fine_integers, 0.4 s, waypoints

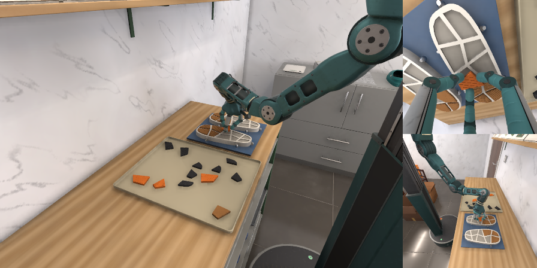R 394 -396 70, 15 -15 -98, 96 26 11, 29, tips 0 -21 152, 20 12 151, -20 12 152. Base. Camera 416 602 622, 9 -85 -51, -99 -11 1
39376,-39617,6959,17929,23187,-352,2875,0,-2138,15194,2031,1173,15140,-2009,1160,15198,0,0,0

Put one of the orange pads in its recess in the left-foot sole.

38951,-40357,6330,18337,22643,-549,1439,0,-1687,14994,1631,973,14940,-1358,709,14897,18,0,1
